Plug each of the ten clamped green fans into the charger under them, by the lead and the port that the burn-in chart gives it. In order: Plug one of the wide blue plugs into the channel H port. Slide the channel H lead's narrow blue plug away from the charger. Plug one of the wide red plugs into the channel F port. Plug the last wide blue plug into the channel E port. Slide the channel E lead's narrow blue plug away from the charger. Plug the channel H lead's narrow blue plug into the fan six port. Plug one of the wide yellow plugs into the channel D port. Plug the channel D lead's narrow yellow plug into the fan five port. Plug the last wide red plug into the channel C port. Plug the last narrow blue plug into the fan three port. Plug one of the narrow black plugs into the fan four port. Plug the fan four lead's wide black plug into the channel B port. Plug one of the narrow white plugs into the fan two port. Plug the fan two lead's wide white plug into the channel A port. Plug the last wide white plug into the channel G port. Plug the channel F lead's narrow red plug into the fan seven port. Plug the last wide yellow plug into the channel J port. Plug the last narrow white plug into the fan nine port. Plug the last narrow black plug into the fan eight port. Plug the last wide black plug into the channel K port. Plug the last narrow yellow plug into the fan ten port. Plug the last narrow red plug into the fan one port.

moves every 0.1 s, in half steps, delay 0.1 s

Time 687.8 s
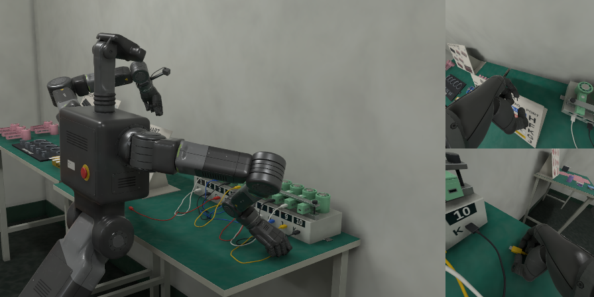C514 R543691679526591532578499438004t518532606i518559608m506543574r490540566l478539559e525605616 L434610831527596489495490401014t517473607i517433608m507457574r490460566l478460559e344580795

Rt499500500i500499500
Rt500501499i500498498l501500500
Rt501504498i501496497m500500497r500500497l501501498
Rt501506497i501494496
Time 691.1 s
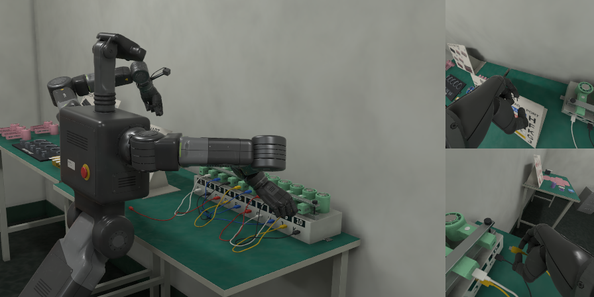C514 R551664693535590527564498423002t518534606i519557608m507545565r490542558l478541553e527595628 L434610832527596489495490401014t517473607i517433608m507457574r490460566l478460559e344579795

R521506516i500496498r500501500
R514506511502500500500m500500501
R509502504r500500501
Rl500499501
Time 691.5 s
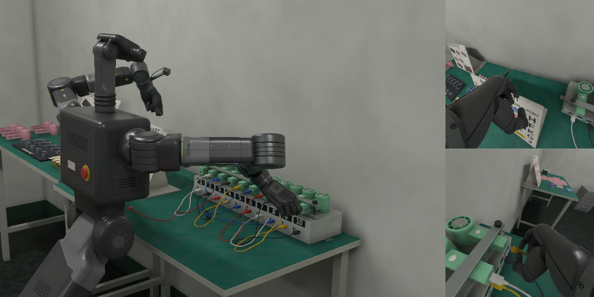C514 R556665698537589526561497421002t518534606i518557608m507545565r490543558l479541553e527595634 L434610832527596489495490401014t517473607i517433608m507457574r490460566l478460559e344580795

hold
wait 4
R498498498
R498496498
hold
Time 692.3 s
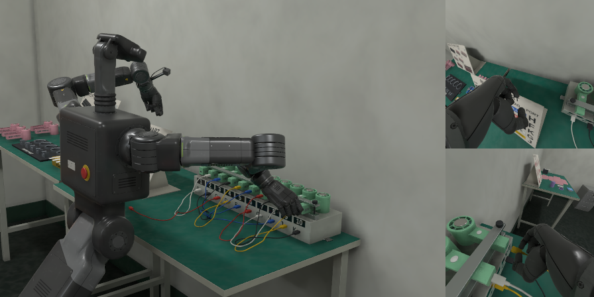C514 R556665698537589526562498421002t518534606i518557608m507545566r490542559l478540553e527595634 L434610832527596489495490401014t517473607i517433608m507457574r490460566l478460559e344580795

hold
hold
R504498499498498500500
R506498499496496499500
R508498500496496499500
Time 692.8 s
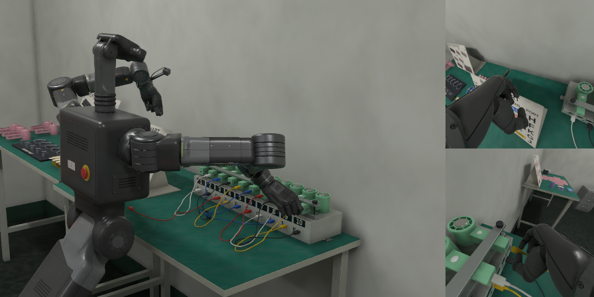C514 R557665698537589526562497422002t518534606i518557608m507545566r490542559l478540553e527595634 L434610832527596489495490401014t517473607i517433608m507457574r490460566l478460559e344580795

R506500501
R504500501
R502498500
R502498500
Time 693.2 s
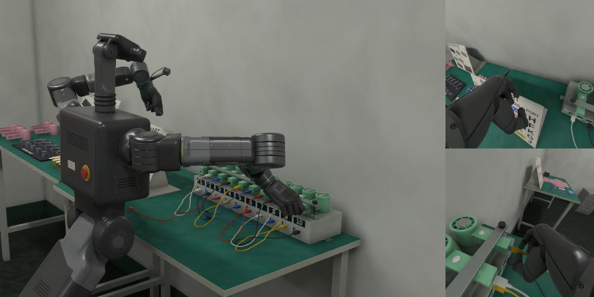C514 R558665699537590525563496423002t518534606i518557608m507545566r490542559l478540553e527595635 L434610832527596489495490401014t517473607i517433608m507457574r490460566l478460559e344580795

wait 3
Rt500505497i501493496
Rt501509495i502489493m500500499r500500499l500501499
R502498500t501513494i503486492m500500498r500500498
R504498501t501514493i503485491l500501498
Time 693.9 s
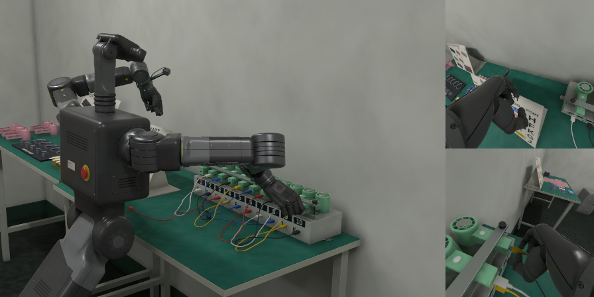C514 R558665699537589525563496423002t518534606i518557608m507544566r490542559l478541553e527595635 L434610832527596489495490401014t517473607i517433608m507457574r490460566l478460559e344580795

R506498501500502500500m500500498r500501498
R506498503t502514492
R507498505500504500500i503485490
R507498507
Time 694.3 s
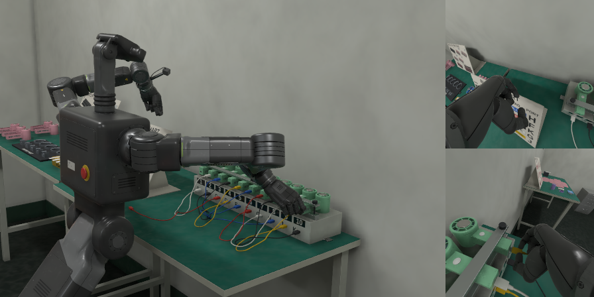C514 R558665699537590525562496422001t517534606i519557608m507545563r490543556l478542551e527595636 L434610831527596489495490401014t517473607i517433608m507457574r490460566l478460559e344580795

hold
hold
R505498505500502498500t504516491i504482488
Rt504520488i505480485
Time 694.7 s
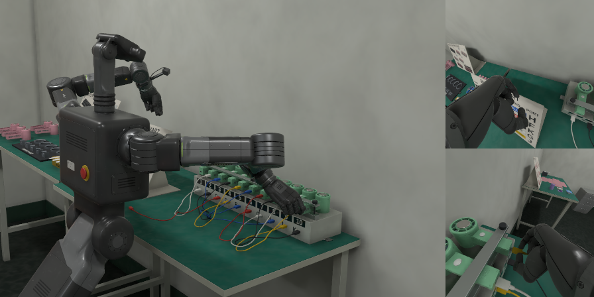C514 R559665699537590524561496421002t516534606i518557608m507545563r490543556l478542551e527595636 L434610831527596489495490401014t517473607i517433608m507457574r490460566l478460559e344580795

R505496507500506500500t504521487i505479484
R507496507502508500500
R509498508502502500500t505521487
R509500508500494500500
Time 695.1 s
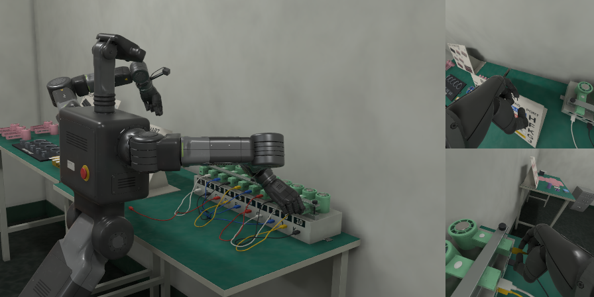C514 R559665699538589523558496419001t516534606i518557608m507545563r490543556l478542551e527595637 L434610831527596489495490401014t517473607i517433608m507457574r490460566l478460559e344580795

R511498508500498500500
R510496510500506500500
hold
R509498508500500498500
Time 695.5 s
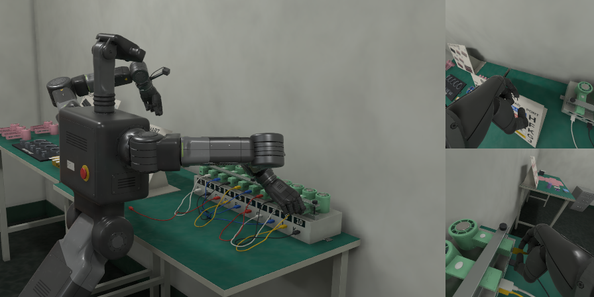C514 R559665700538590522557496418001t515535606i518558608m507545563r490543556l478542551e527595638 L434609831527596489495490401014t517473607i517433608m507457574r490460566l478460559e344580795

hold
hold
hold
R509496508
hold
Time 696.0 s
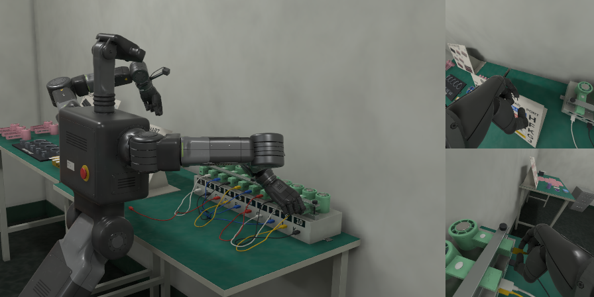C514 R559665700539589522558495419001t515535606i518558608m507545563r490543556l478542551e527595638 L434609831527596489495490401014t517473607i517433608m507457574r490460566l478460559e344580795

R508494510502506500500
R510494512502508500500
R512496513500502500500
R512500511500494500500
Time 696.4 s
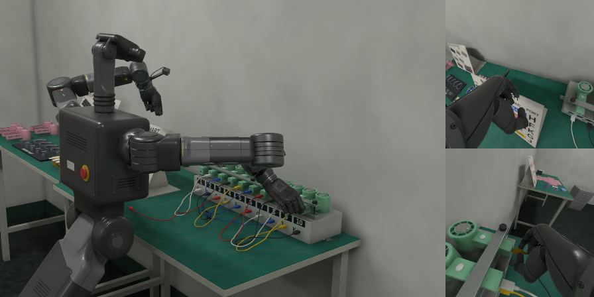C514 R559664700539589522555496417001t515535606i518558608m507545563r490543556l478542551e527596639 L434609831527596489495490401014t517473607i517433608m507457574r490460566l478460559e344580795

R512500511500500500500
R512498511500508500500
hold
R509498508502500500500t508520488m500501499
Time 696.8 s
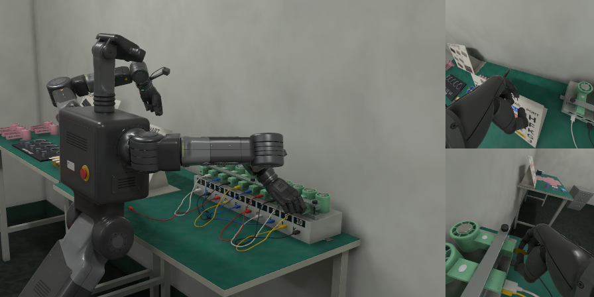C514 R560665701539590521555495416001t515535606i518558608m507545563r490543556l478542551e527596640 L434609831527596489495490401014t517473607i517433608m507457574r490460566l478460559e344580795

hold
R507498505
hold
hold
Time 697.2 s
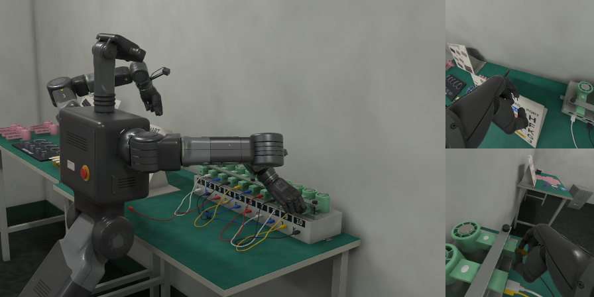C514 R561665701539590522555496416002t518534606i519557608m507545562r490543556l478542551e527596640 L434610831527596489495490401014t517473607i517433608m507457574r490460566l478460559e344580795

hold
hold
hold
hold
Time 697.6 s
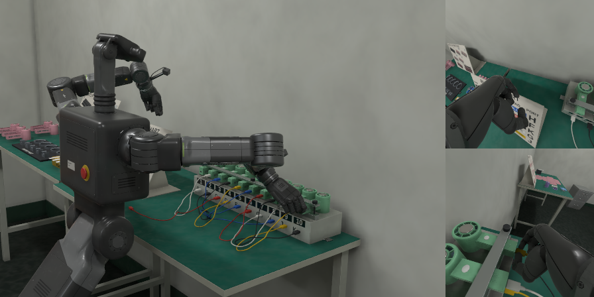C514 R561665702539590521555496416002t519534606i519557608m507545562r490543556l478542551e527596641 L434610831527596489495490401014t517473607i517433608m507457574r490460566l478460559e344580795

hold
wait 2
R500498498t502512494i503488493
R497498495t500501499i500498499
Rt500499500i500501500
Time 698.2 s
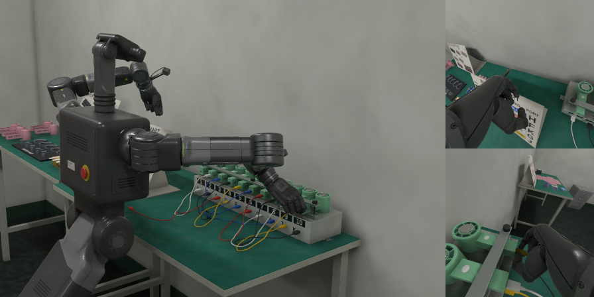C514 R561665702539589522555496417002t519534606i518557608m507545562r490543556l478542551e527596640 L434610831527596489495490401014t517473607i517433608m507457574r490460566l478460559e344580795

R495500495t500498500i500502500
R490500490497496506500t500497500i500502499
R483500482495492513500t500497501i500502500
R480498480495488517500t499495500i499507500m500499504r500499502l501499502
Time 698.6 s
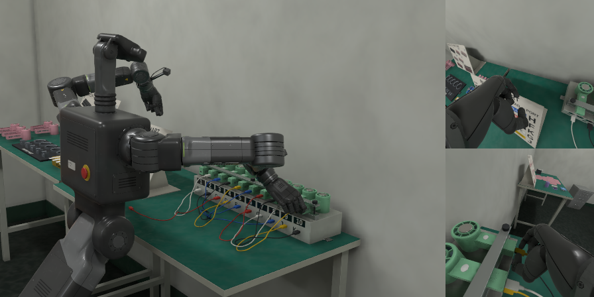C514 R560665701538590521556496417005t519532606i518559608m507545562r490543556l478542551e527596640 L434610832527596489495490401014t517473607i517433608m507457574r490460566l478460559e344580795

R479498482497488516500t499497500i499506500m500498507r500500504l500499503
R486500487498492510500m500499508r500499504
Rm500499507r500497504l500499505
Rm499500505r500497504
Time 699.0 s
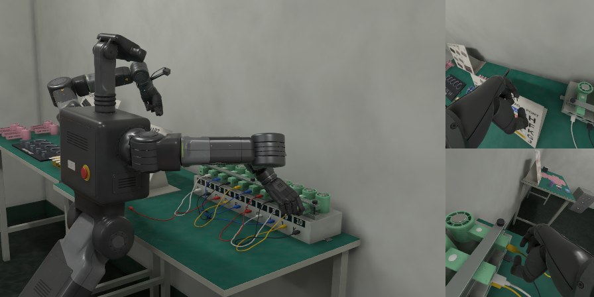C514 R556665698528594521561500421011t518528607i517565608m507544569r490543560l478541554e527594635 L434610832527596489495490401014t517473607i517433608m507457574r490460566l478460559e344580795

Rr500498504l501499504
Rr500500502
Rm500500501r500500502
Rl500500501
